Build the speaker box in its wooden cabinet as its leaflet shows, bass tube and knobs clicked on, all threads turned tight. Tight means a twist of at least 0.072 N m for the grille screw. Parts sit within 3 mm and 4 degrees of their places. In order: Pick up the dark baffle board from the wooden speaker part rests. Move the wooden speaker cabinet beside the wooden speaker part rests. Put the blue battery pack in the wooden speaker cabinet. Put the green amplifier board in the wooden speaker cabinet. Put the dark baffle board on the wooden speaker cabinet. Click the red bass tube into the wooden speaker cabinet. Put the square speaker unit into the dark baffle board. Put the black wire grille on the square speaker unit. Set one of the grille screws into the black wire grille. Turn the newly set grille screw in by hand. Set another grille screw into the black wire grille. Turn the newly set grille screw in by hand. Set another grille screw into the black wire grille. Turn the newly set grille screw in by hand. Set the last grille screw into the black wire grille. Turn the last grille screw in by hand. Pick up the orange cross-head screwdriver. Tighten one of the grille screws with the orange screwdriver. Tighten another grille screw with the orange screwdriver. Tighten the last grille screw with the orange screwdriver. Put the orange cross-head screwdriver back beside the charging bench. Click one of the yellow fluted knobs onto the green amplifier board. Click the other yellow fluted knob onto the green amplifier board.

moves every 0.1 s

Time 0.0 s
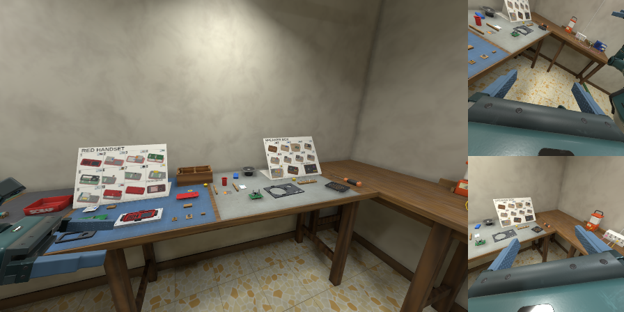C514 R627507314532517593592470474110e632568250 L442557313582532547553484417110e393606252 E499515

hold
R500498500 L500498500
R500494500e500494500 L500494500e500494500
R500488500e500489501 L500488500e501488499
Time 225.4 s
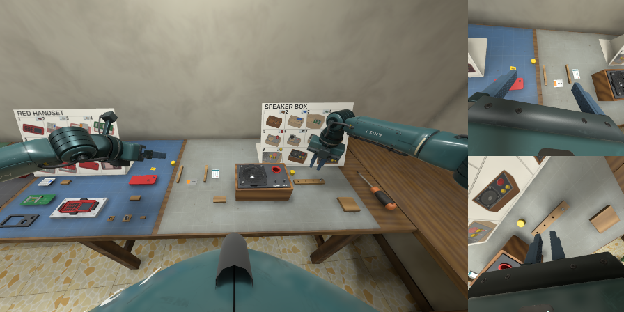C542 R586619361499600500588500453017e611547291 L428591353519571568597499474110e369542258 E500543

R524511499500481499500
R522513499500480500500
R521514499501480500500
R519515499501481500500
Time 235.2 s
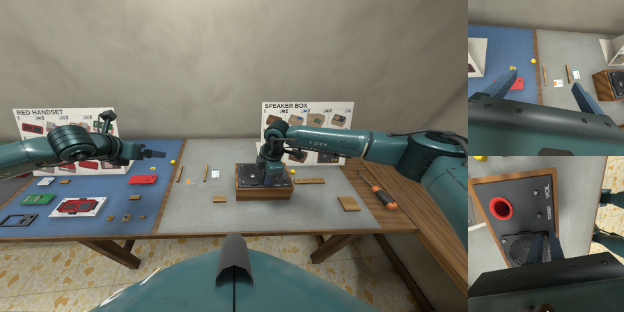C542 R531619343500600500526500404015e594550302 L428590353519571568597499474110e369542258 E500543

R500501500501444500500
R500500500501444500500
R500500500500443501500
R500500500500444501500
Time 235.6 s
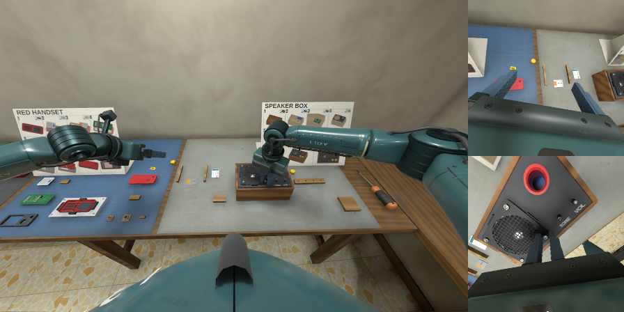C542 R531619343500600500589500455015e594549303 L428590353519571568597499474110e369542258 E500543

R500500500501444501500
R500500500501444501500e498494502
R500500500501444500500
R500500500501443501500
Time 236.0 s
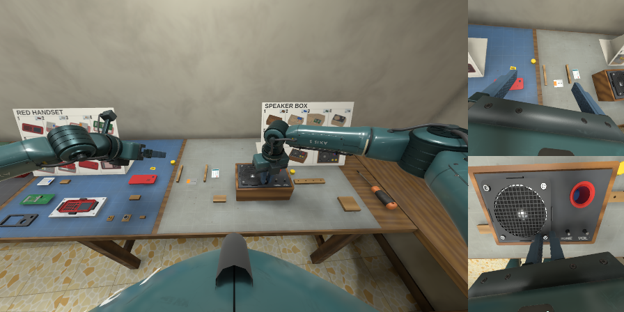C542 R531619343500600500594500535015e593548303 L428590353519571568597499474110e369542258 E500543

R500500500501443501500
R500500500501444501500
R500500500501444500500
R500500500500444500500
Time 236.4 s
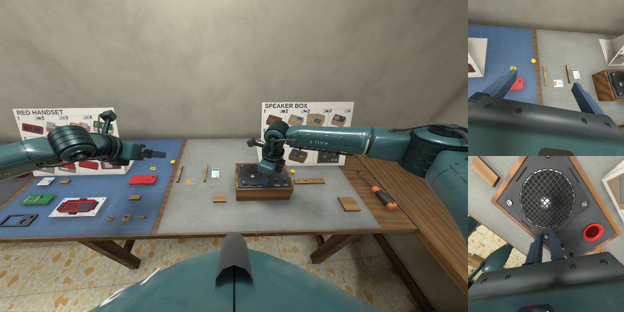C542 R531619343500600501538499593015e594547303 L428590353519571568597499474110e369542258 E500543

R500499501500443501500
R500500501501444501500e499496501
R500500500501444501500
R499500499500443501500
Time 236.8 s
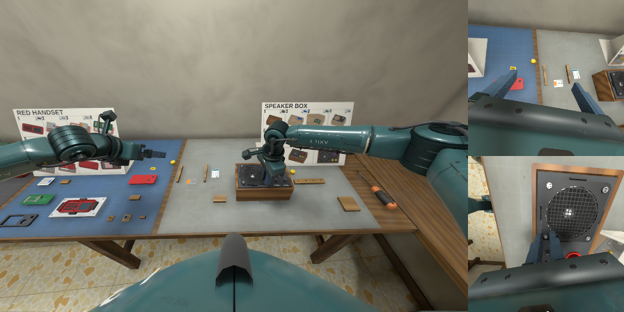C542 R531619343500600501457499590015e594546303 L428590353519571568597499474110e369542258 E500543

R500500500500443501500
R500500500501444501500
R500500500501444500500
R500500500501444500500e499495501
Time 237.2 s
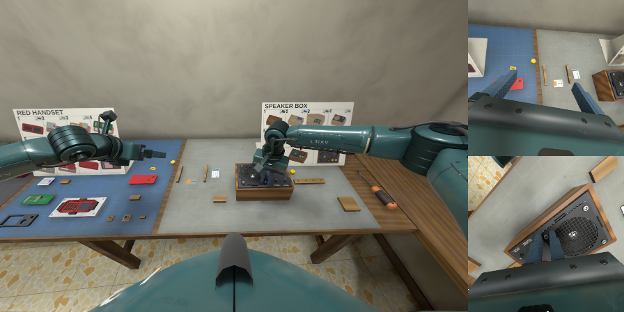C542 R531619343500600500404500529015e593546303 L428590353519571568597499474110e369542258 E500543

R500500500501444501500
R500500500500443501500
R500500500500443500500
R500500500501448500500
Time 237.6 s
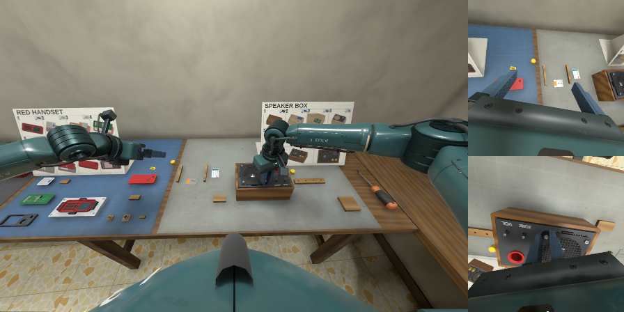C542 R531619343500600500414500448015e593545303 L428590353519571568597499474110e369542258 E500543

R500500500501467501500
hold
R500500500500498500500
hold
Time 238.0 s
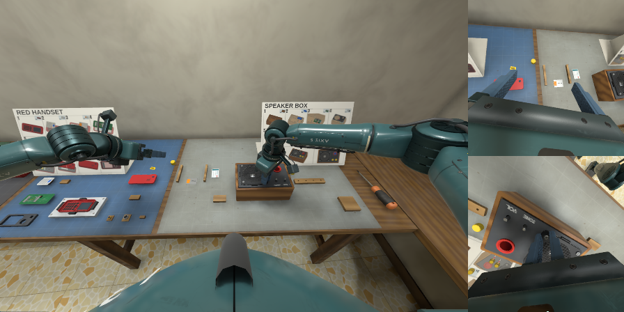C542 R531619343499600500433500426015e593545303 L428590353519571568597499474110e369542258 E500543

R500500500500500500485
hold
hold
hold
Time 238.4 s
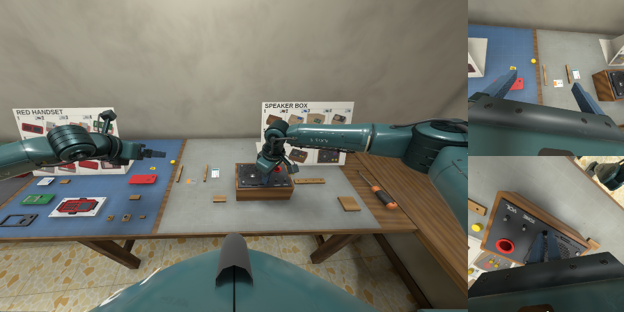C542 R531619343499600500433499426008e593545303 L428590353519571568597499474110e369542258 E500543

R500500500500513499500
R500500500499535499500
R500501500499550499500
R500501500499555500500e500499500
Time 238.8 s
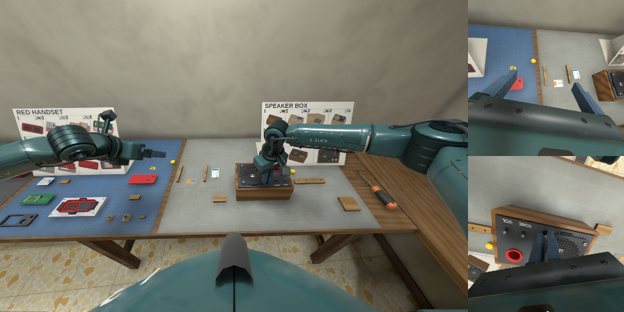C542 R531619343500600500408500461007e593545303 L428590353519571568597499474110e369542258 E500543

R501501500500557500500
R501501500499557499500
R501501500499557499500
R501501500499556499500
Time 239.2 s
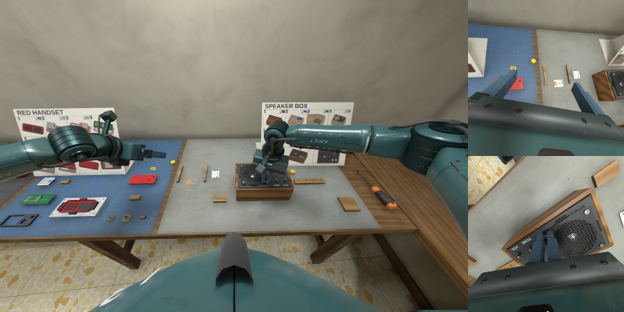C542 R531619343500600500409500542007e593546303 L428591353519571568597499474110e369542258 E500543

R501501500499556499500
R501501500499557499500
R501501500499557499500
R501501500499557499500
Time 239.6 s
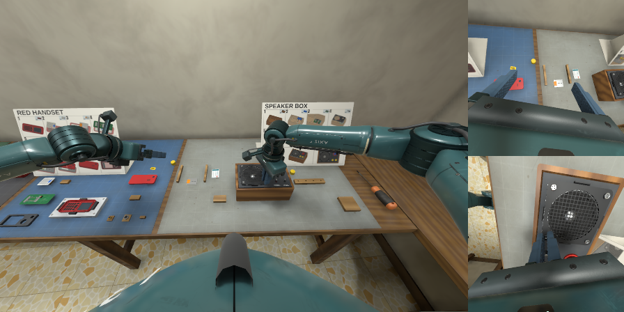C542 R531619343500600500470500595007e594547303 L428590353519571568597499474110e369542258 E500543

R501501500499556499500e500500500
R501501500499556499500
R501501500499557499500
R501501500499557499500
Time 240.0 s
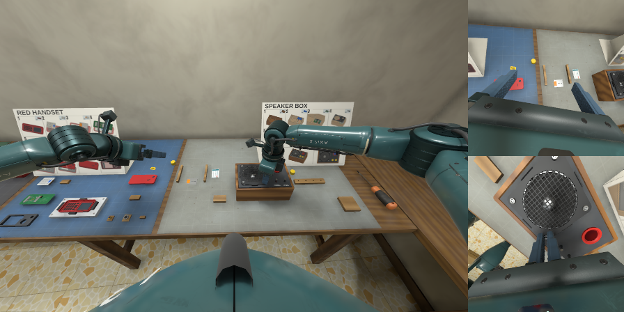C542 R531619343500600500550500587007e594547303 L428590353519571568597499474110e369542258 E500543

R501501500499556499500
R501501500499556499500
R501501500499557499500
R501500499499557499500e499498501
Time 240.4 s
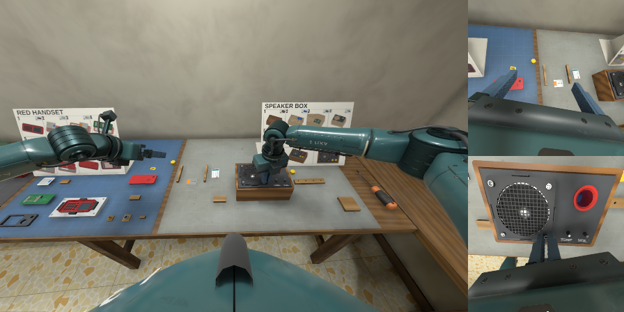C542 R531619343500600500598500522007e594549303 L428590353519571568597499474110e369542258 E500543

R501500499499557499500
R501500499499557499500
R501500499499556499500
R501500499499556499500
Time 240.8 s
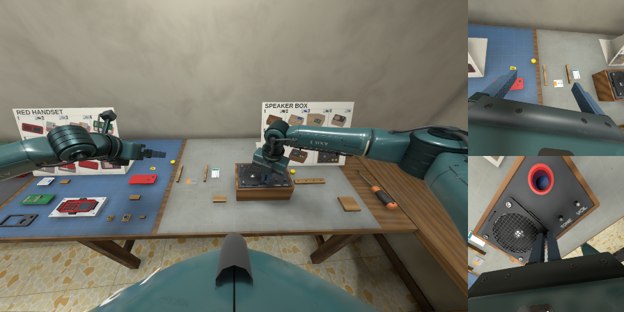C542 R531619343500600501581501442007e594549302 L428590353519571568597499474110e369542258 E500543

R501500499498556499500
R501500500498557499500
R501500500499557499500
R501500500499556499500
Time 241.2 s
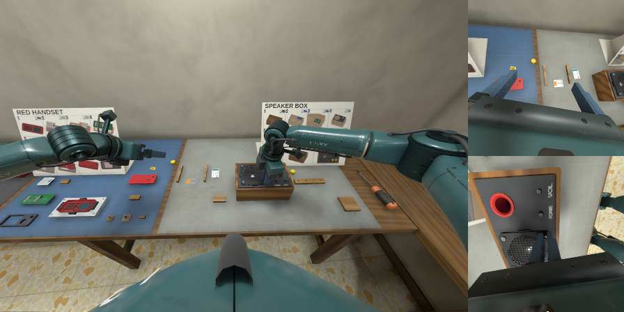C542 R531619343500600500512500401007e594550302 L428590353519571568597499474110e369542258 E500543

R501500500499544499500
R501500500499522499500
R501500500500506500500
hold
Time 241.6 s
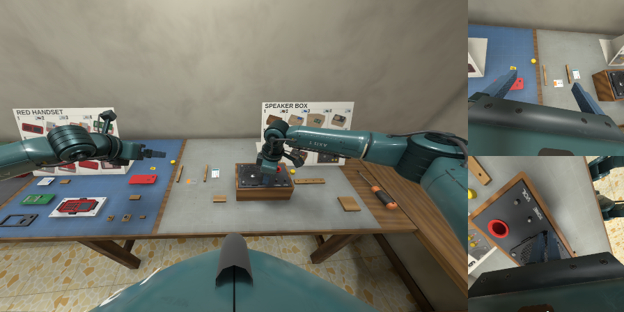C542 R531619343500600500472500404007e594551302 L428590353519571568597499474110e369542258 E500543

hold
R501500500500499499510
R501500500500499499507
hold
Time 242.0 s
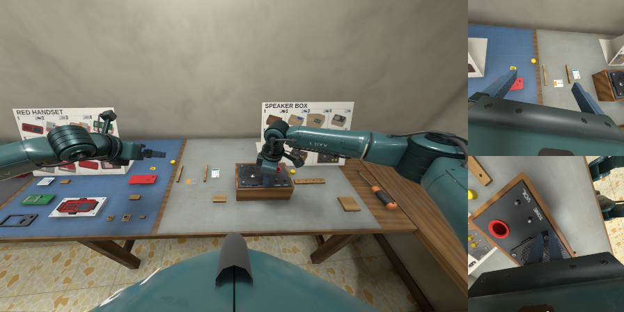C542 R531619343500600500472500404014e594551302 L428590353519571568597499474110e369542258 E500543

R499500500
hold
hold
R500500500500496501500
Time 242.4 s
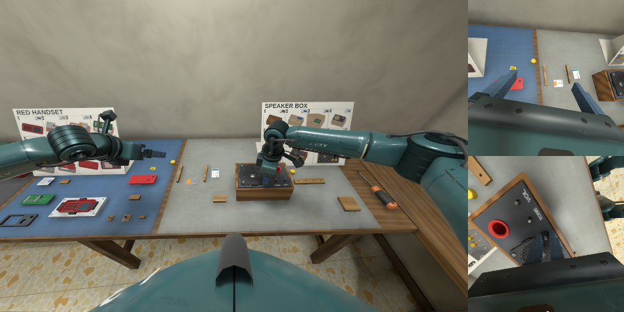C542 R531619343500600500472500404014e594551302 L428590353519571568597499474110e369542258 E500543

R500500500500477501500
R500500500500457500500e499496501
R500500500501446500500
R500500500501443501500
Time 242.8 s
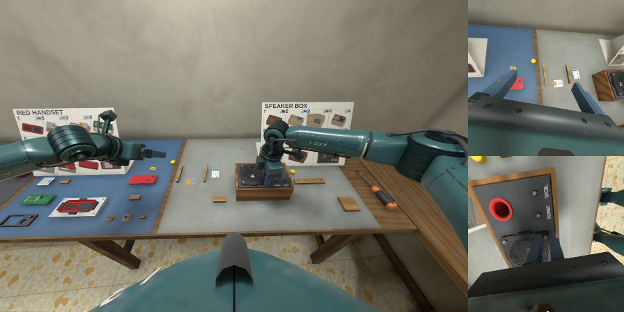C542 R531619343500600500524500403014e594550302 L428590353519571568597499474110e369542258 E500543

R500500500500443501500
R500500500500444501500e498495502
R500500500501444501500
R500500500501443501500
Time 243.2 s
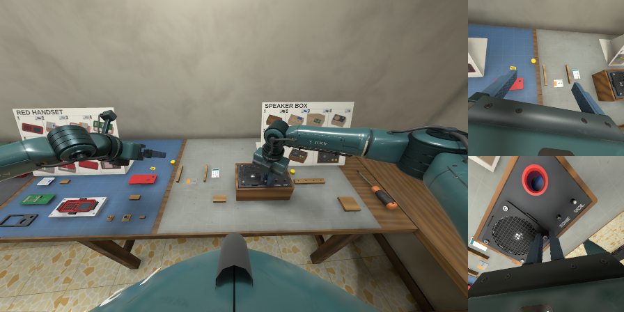C542 R531619343500600500588500453014e594549303 L428590353519571568597499474110e369542258 E500543

R500500500501443501500
R500500500501443501500
R500500500501443500500
R500500500501443500500e499495501
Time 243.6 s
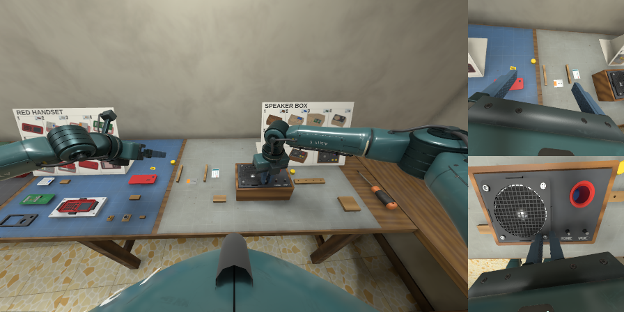C542 R531619343500600500594500534014e594548303 L428590353519571568597499474110e369542258 E500543

R499500500501444501500
R500500500500444501500
R500500500500444501500
R500500501501443501500
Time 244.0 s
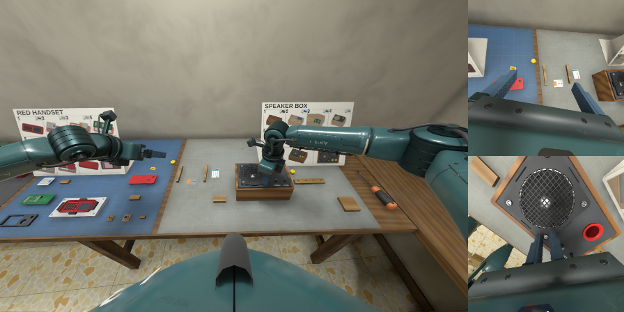C542 R531619343500600500538500592014e594547303 L428590353519571568597499474110e369542258 E500543

R500500500501443501500
R500500500501444500500e499495501
R500500500501444500500
R500500500500444501500
